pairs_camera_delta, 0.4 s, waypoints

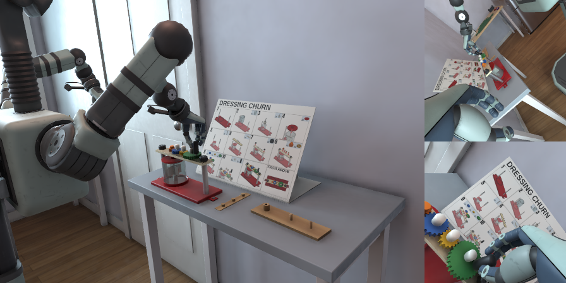R -54 5 1062, 10 94 31, 71 -29 64, 15, tips 13 25 104, 20 52 106, 5 53 105, -8 36 47. L -442 -104 1359, 8 96 28, -80 -10 59, 25, tips 13 -20 104, 20 -58 105, 5 -58 105, -8 -34 55. Base. Camera 469, -7 -96 -27

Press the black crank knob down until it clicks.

R: position x=-2 y=-31 z=-9 rotation rx=+0.1 ry=+0.0 rz=-0.1 grip=+12 thumb thumb_x=+0 thumb_y=-6 thumb_z=+0 index index_x=+0 index_y=+8 index_z=-1 middle middle_x=+0 middle_y=+6 middle_z=-1 ring ring_x=+0 ring_y=-2 ring_z=+6 | L: position x=+0 y=+0 z=+0 grip=-1 thumb thumb_x=-1 thumb_y=+0 thumb_z=+0 index index_x=+0 index_y=+1 index_z=+0 ring ring_x=+0 ring_y=+0 ring_z=+0
